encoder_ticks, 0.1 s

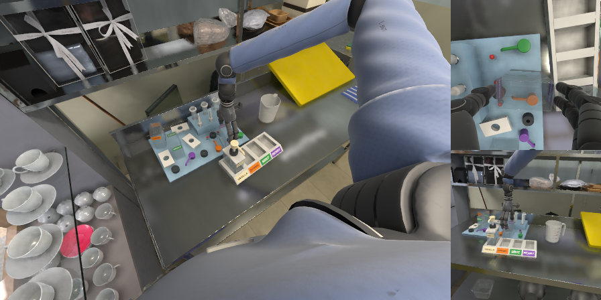R joints 103 44 -125 109 -63 0 -30, 705 -296 121, 0 0 -100, -100 -3 0, 115, tips 0 -70 177, 15 68 178, -15 68 178. Torso joints 850. Head -24 53. Camera 126 -37 806, 54 -24 -80, -40 -92 0
3220,2553,625,3292,1336,2047,1710,115,0,-70,177,15,68,178,-15,68,178,850,1780,2654

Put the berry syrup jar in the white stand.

3218,2551,620,3288,1342,2048,1714,109,0,-67,177,15,65,178,-15,65,178,850,1780,2653
